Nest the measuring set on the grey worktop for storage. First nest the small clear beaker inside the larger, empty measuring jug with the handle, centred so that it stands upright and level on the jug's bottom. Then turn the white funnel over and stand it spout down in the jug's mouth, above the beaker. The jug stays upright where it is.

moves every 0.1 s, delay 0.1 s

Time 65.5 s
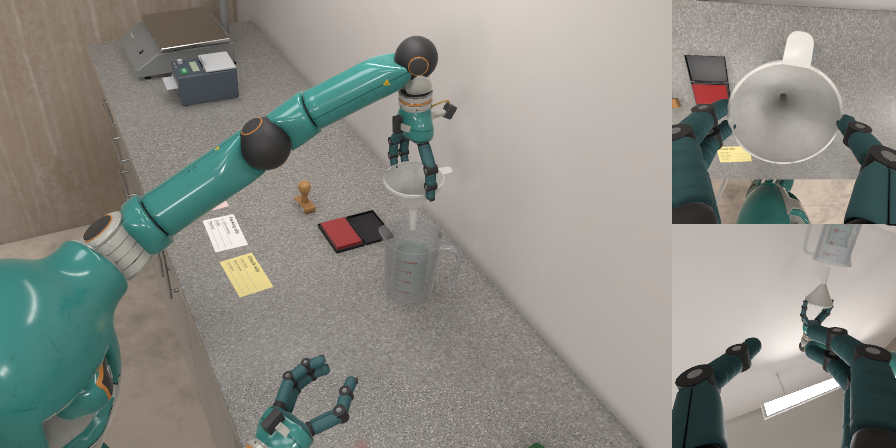C538 R504708420563477574429521567045t500468645i512530647m488530647e418734322 L540681518507600502540499408104t500563646i512442647m488442647e472660511

L503514502500500502500
L505523503499500503500
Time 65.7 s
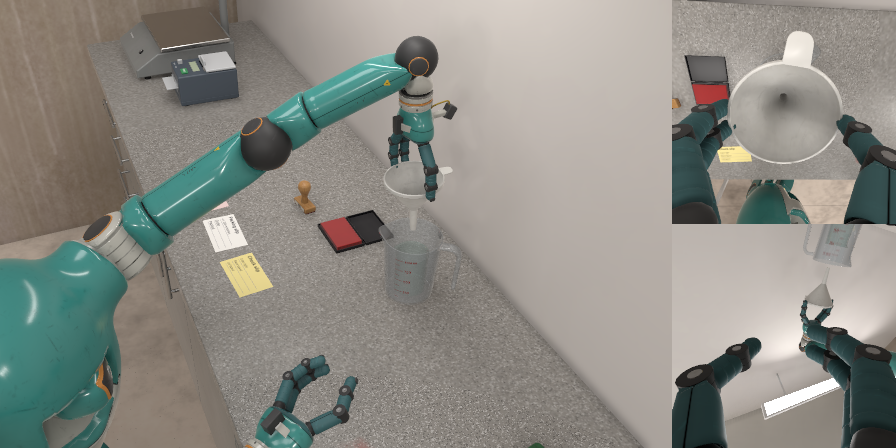C538 R504708420563477574429520567045t500468645i512530647m488530647e418734322 L540681518506600502539499408104t500563646i512442647m488442647e472660511

L505530503499500503500
L504533502500500503500
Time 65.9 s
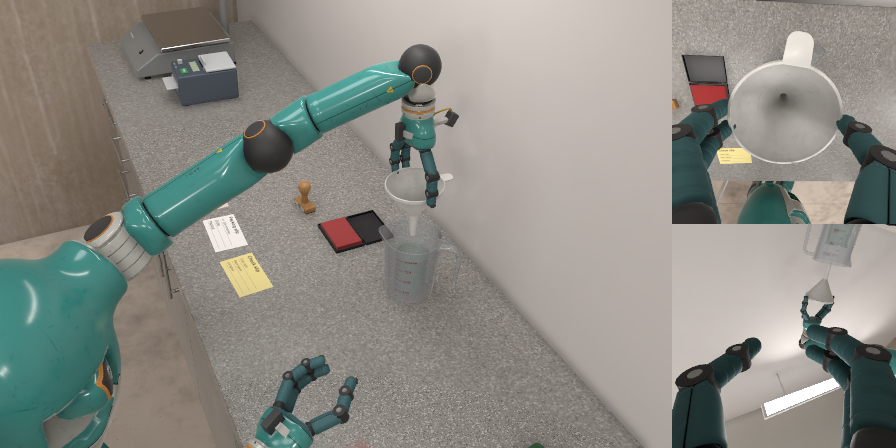C538 R504708420563477574429520567045t500468645i512530647m488530647e418734322 L541686519504600501539499408104t500563646i512442647m488442647e473663512

L502533502e496512524
R500500500 L501532501
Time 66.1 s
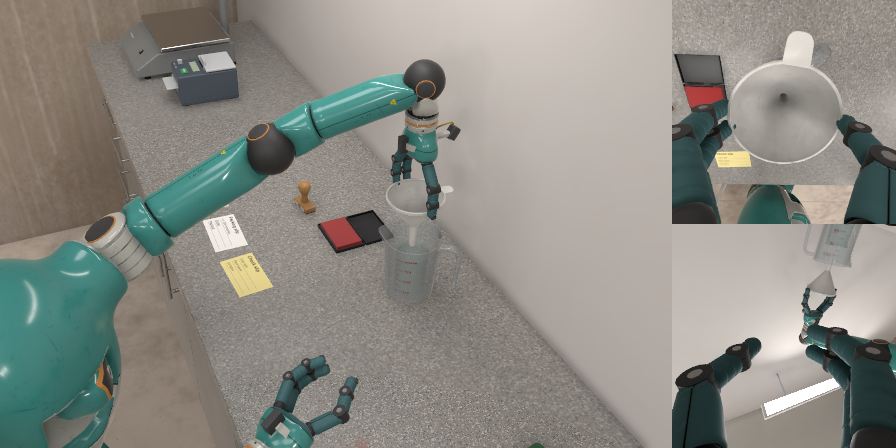C538 R504709420563477574429520567045t500468645i512530647m488530647e418734322 L542694519502600501539500408104t500563646i512442647m488442647e473666516

L500531500499500500500
L500525500
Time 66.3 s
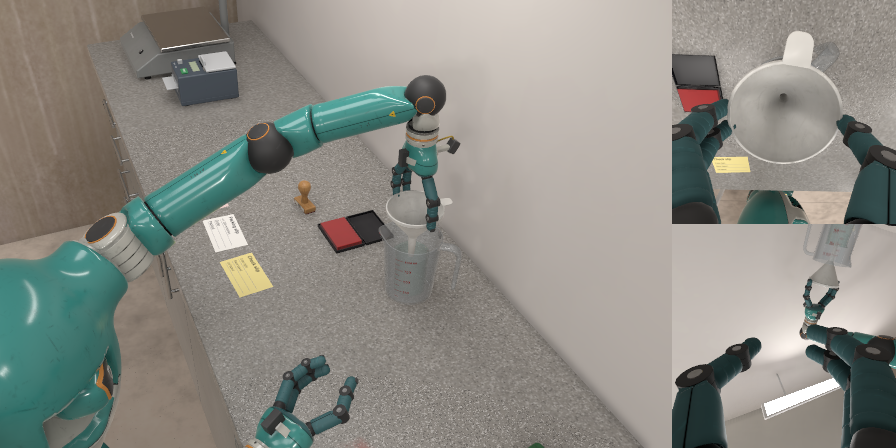C538 R504708420563477574429521567045t500468645i512530647m488530647e418734322 L543701519501600501539501408104t500563646i512442647m488442647e471669522

L500518500
L500512500
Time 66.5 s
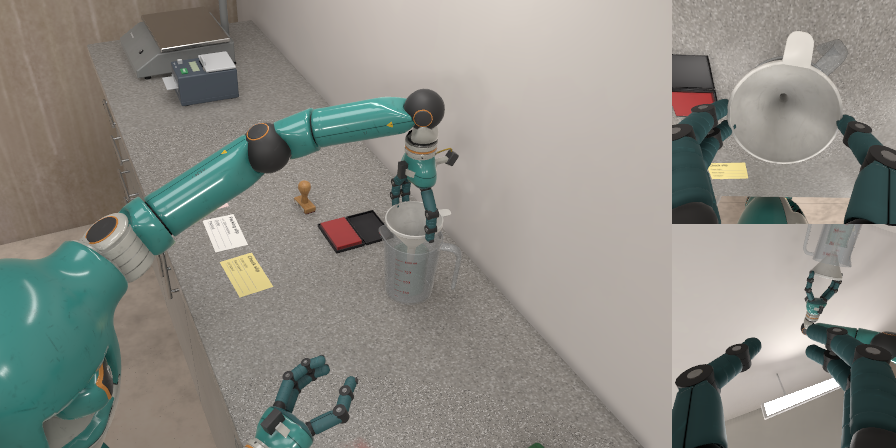C538 R504709420563477574429521567045t500468645i512530647m488530647e418734322 L543707519501600501539500408104t500563646i512442647m488442647e470671525

L500510500
L500507501
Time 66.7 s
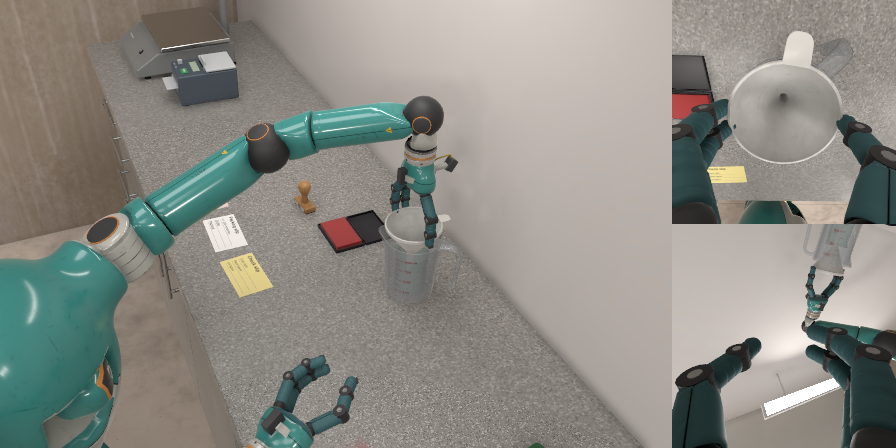C538 R504708420563477574429521567045t500468645i512530647m488530647e418734322 L543710519501600500539500408104t500563646i512442647m488442647e470672527

L500503500
hold
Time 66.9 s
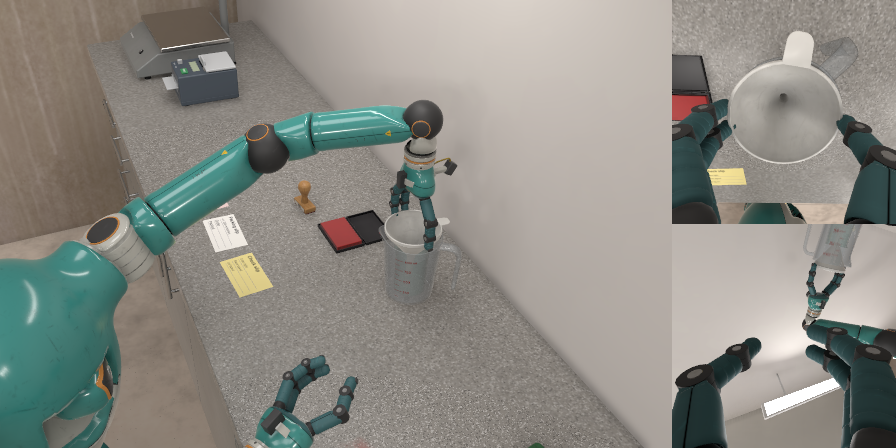C538 R504709420563477574429521567045t500468645i512530647m488530647e418734322 L543712519501600500539500408104t500563646i512442647m488442647e470673528

hold
hold
L500501499
